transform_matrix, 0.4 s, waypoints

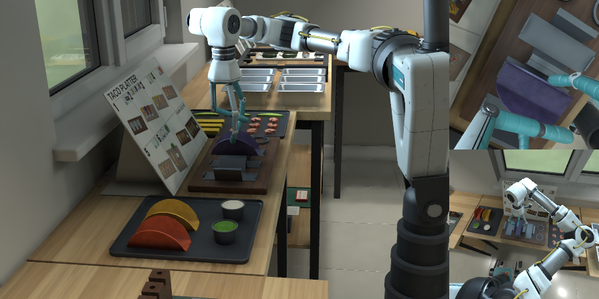R 476 -200 106, 0 0 -100, -99 13 0, 80, tips 0 53 154, 37 21 200, -37 21 200. Camera 384 1229 614, 6 -93 -36, -100 -5 -4
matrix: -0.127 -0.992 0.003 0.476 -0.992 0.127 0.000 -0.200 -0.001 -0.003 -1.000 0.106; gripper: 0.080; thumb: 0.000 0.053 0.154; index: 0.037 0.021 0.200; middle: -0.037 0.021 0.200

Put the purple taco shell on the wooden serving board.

matrix: -0.135 -0.991 0.008 0.477 -0.991 0.135 0.001 -0.200 -0.002 -0.007 -1.000 0.076; gripper: 0.064; index: 0.030 0.020 0.200; middle: -0.031 0.020 0.200
